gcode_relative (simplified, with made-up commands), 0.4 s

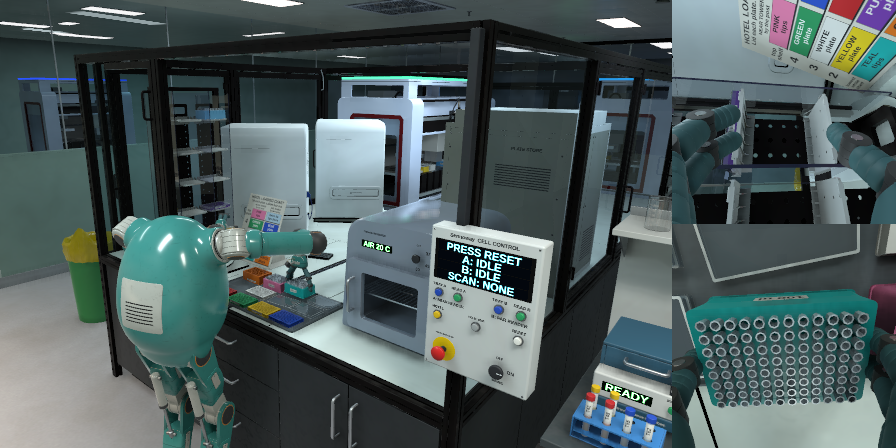R 498 -267 62, 1 1 -100, 33 94 1, 119, tips 0 -68 146, 12 68 147, -12 68 147. L 569 166 281, 93 35 -13, -10 -9 -99, 66, tips 0 42 146, 12 -41 147, -12 -41 147. Base. Camera -1442 -1201 938, 90 35 -26, 37 -93 1

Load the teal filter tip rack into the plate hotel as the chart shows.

T1 G91 G1 X4.1 Y40.8 Z50.6 A0.0 B0.0 C0.0 S103.7
T2 G91 G1 X-54.2 Y-10.4 Z-50.3 A0.0 B0.1 C-16.1 S66.7
